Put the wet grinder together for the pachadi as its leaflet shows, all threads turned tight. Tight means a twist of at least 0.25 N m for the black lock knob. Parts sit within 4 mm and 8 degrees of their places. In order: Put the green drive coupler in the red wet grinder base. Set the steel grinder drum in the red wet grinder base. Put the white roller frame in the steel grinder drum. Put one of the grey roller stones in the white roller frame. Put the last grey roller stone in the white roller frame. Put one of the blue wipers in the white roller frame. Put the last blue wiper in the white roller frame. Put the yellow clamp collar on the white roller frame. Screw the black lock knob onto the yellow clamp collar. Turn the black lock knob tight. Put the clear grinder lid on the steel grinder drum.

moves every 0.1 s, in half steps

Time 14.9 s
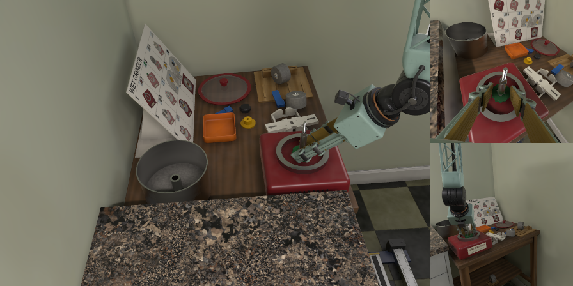C543 R546682430444577532551501586051e594499402

R500502500500500500510
hold
hold
hold
R500494500
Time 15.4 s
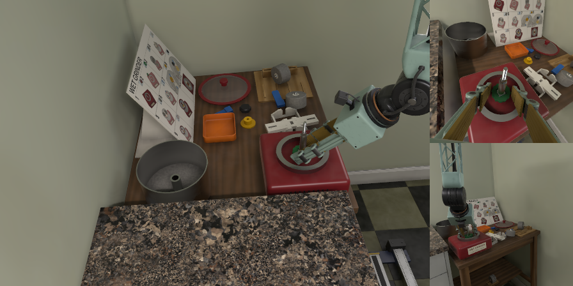C543 R546682430444577532551501586062e594499402

R500466500
R500434500
R500408498
R498398500
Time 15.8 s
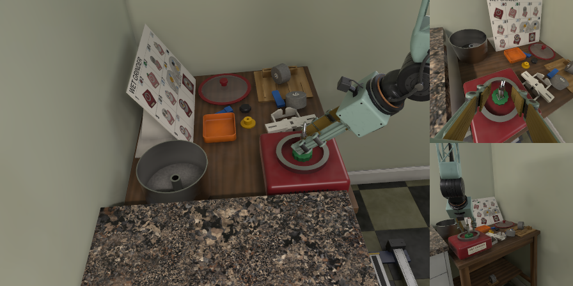C543 R546670430444577532551501586062e597487393

R494394499
R484400498498498500490
R451424497498492500500
R420456496500486502500
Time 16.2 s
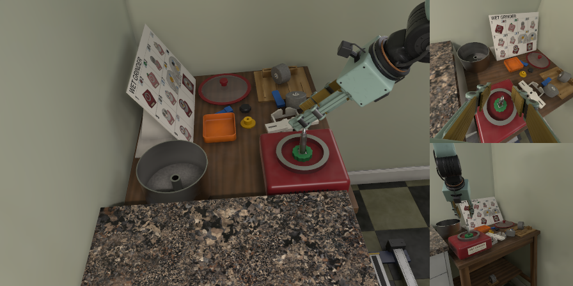C543 R541649429444577530549501587061e602470377

R402492494500482502500
R398516495503480504500
R398530495503480506500
R398534493501482506500
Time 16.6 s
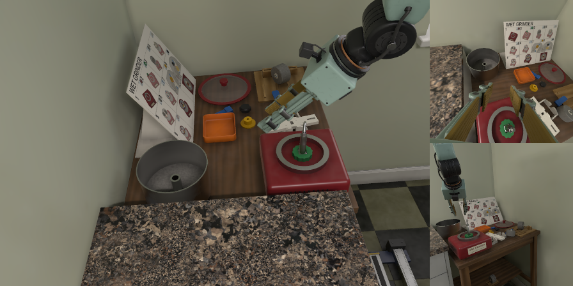C543 R520651428440577523537501593052e591474376

R400534491501482506500
R398534491501482506500
R398536493501482506500
R398534493501482506500
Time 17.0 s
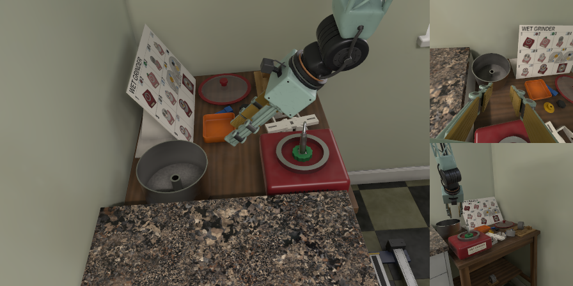C543 R498658426436576515524502597052e578484379

R398534493503484506500
R398534491503484506500
R400534491501482506500
R400534493501482506500
